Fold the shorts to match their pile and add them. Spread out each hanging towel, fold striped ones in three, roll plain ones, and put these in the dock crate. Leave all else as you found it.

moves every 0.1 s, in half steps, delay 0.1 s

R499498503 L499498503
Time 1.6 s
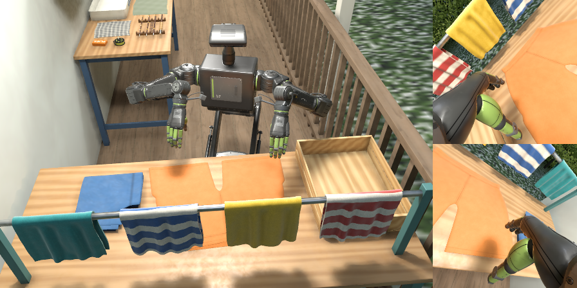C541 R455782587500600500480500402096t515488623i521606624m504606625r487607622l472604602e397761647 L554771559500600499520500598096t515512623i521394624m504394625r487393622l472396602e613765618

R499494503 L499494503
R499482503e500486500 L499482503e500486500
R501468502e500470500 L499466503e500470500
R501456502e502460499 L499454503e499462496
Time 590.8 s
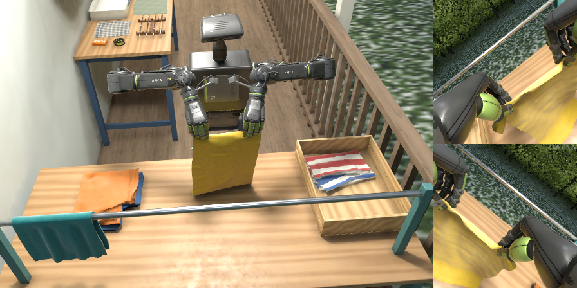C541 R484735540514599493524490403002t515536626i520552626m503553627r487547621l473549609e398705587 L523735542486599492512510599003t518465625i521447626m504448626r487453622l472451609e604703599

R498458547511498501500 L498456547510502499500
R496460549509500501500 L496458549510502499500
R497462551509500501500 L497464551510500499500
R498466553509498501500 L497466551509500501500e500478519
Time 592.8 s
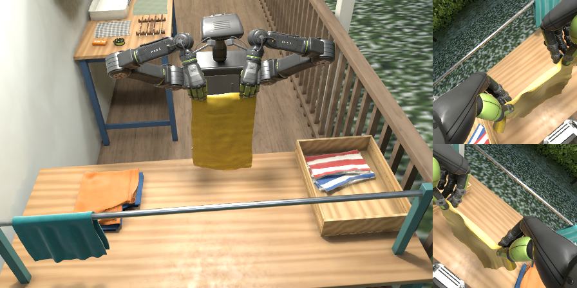C541 R482717573512599511525507404002t515535627i520551626m503553627r487547621l473549609e397694597 L522717575486599509514493599003t518465625i521447626m504448626r487453622l472451609e603692609

R501510502 L498510501
R499524498 L497524499
R500538492497500499500 L500536492498498501500
R501546483496500499500 L501544483496498501500
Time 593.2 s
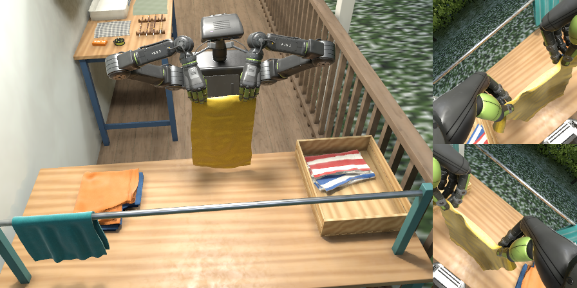C541 R482722572513599510525507404002t515535627i520551626m503553627r487547621l473549609e396696596 L521722574486599508514494599003t518465625i521447626m504448626r487453622l472451609e604694608

R502546474496500499500 L502546472496500501500
R504542465496500499500 L502544466496500499500
R503542463494500500500 L503542463494498500500
R501540464494500500500 L503540463494498500500e505516490
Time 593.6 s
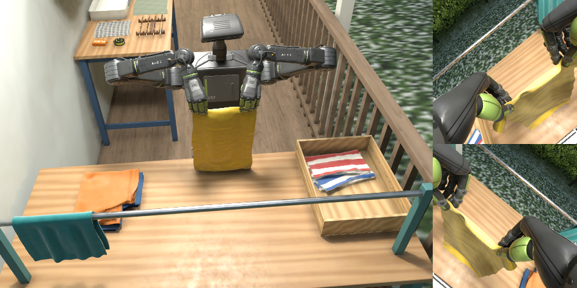C541 R483733564513599507526503403002t515535627i520551626m503553627r487547621l473549609e395701593 L522732566486599505513497599003t518465625i521447626m504448626r487453622l472451609e606699604

R501538464491502499500 L504538465492500500500e504514492
R503536461491502499500 L503536463491500499500
R503536461491500499500 L503536461491498499500
R502538460492500500500e499518490 L502538460492498500500
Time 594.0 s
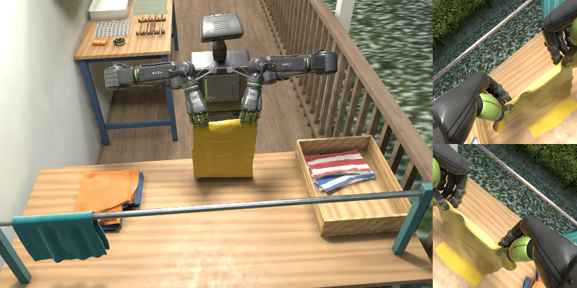C541 R483741555514599501525497403002t515535627i520551626m503553627r487547621l473549609e394706590 L522740557487599499513502599003t518465625i521447626m504448626r487453622l472451609e606702602

R502538460492502500500e501516489 L503538461492500500500
R503536461491502499500e502520487 L505538463492500500500
R503536461491500499500e500522487 L503536463489498499500
R501538464489500499500 L503538463489498499500
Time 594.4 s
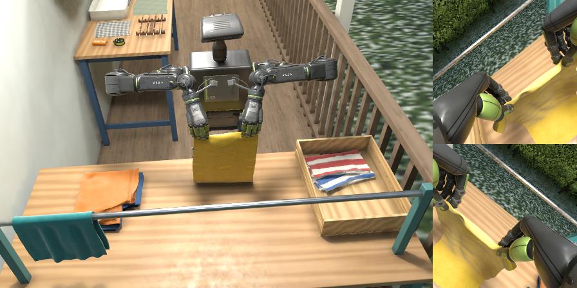C541 R484750546514599495525492403002t515535626i520552626m503553627r487547621l473549609e395710587 L523749548487599493513508599003t518465625i521447626m504448626r487453622l472451609e606707599

R501540464489502499500 L503540463489500499500
R501538464489502499500 L503540463490500501500
R503538463489502499500 L503540463492498500500
R503540463491502499500 L503538463491498499500
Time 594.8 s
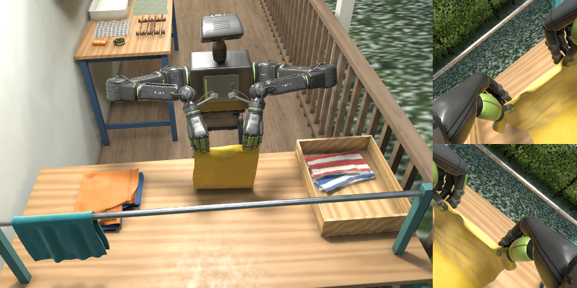C541 R484759537514598488524484404002t515536626i520552626m503553627r487547621l473549609e396716584 L523758539487598487512515598003t518465625i521446626m504448626r487453622l472451609e606713595

R501540464491500499500 L501538464489500499500
R501540462489500499500 L501540464489500499500
R501538462489502499500 L503540463490498501500e493522485
R501538464491502499500 L503538463490498501500
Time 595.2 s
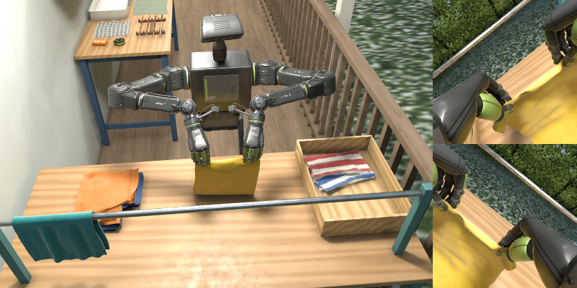C541 R485768528515597481523478405002t515536626i520552626m503553627r487547621l473549609e397722581 L524767530487597480512522597003t518465625i521446626m504448626r487453622l472451609e605718592

R501538464491500499500 L503538463489498499500
R503540463489500499500e509522489 L503540463489500499500
R503538461489502499500e511520488 L503538463489500499500
R501538462489502499500 L503538463489498499500
